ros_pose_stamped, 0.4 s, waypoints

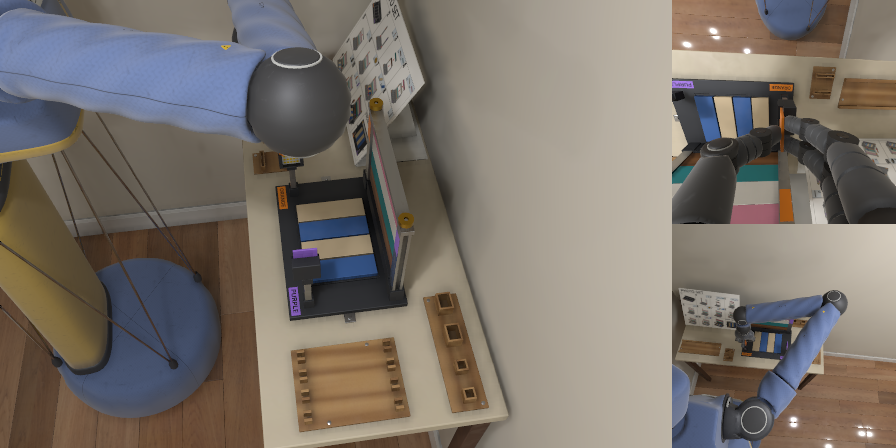R 557 -141 1102, 15 5 -99, 10 99 7, 0, tips 0 -13 176, 15 8 178, -15 9 178. Base. Camera 455 -1075 2066, 13 57 -81, 97 -22 0
pose: {position: {x: 0.5565, y: -0.1406, z: 1.1023}, orientation: {x: 0.054, y: 0.995, z: 0.029, w: 0.074}}
gripper: {position: 0.0000}
thumb: {thumb_x: 0.0000, thumb_y: -0.0132, thumb_z: 0.1755}
index: {index_x: 0.0152, index_y: 0.0076, index_z: 0.1776}
middle: {middle_x: -0.0152, middle_y: 0.0088, middle_z: 0.1775}
base: {forward: 0.0000, left: 0.0000, turn_left: 0.000}

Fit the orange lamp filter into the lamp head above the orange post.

pose: {position: {x: 0.5632, y: -0.1418, z: 1.0948}, orientation: {x: 0.055, y: 0.997, z: 0.030, w: 0.041}}
thumb: {thumb_x: 0.0000, thumb_y: -0.0019, thumb_z: 0.1705}
index: {index_x: 0.0152, index_y: -0.0026, index_z: 0.1735}
middle: {middle_x: -0.0152, middle_y: 0.0010, middle_z: 0.1744}
